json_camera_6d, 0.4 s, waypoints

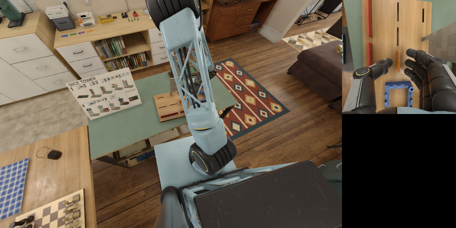R 111 -135 933, -40 45 80, -23 -89 39, 31, tips 0 -28 176, 30 27 178, 0 26 178, -30 27 178. Camera 843, 0 -49 -87
{"arm": {"position": [0.111, -0.135, 0.933], "rotation": [-0.888, 0.035, -0.458, -0.234, -0.893, 0.385], "gripper": 0.031, "thumb": [0.000, -0.028, 0.176], "index": [0.030, 0.027, 0.178], "middle": [0.000, 0.026, 0.178], "ring": [-0.030, 0.027, 0.178]}}

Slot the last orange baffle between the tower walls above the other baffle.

{"arm": {"position": [0.110, -0.128, 0.943], "rotation": [-0.889, 0.033, -0.457, -0.232, -0.893, 0.386], "gripper": 0.032, "thumb": [0.000, -0.029, 0.176], "index": [0.030, 0.026, 0.178], "middle": [0.000, 0.027, 0.178], "ring": [-0.030, 0.027, 0.178]}}
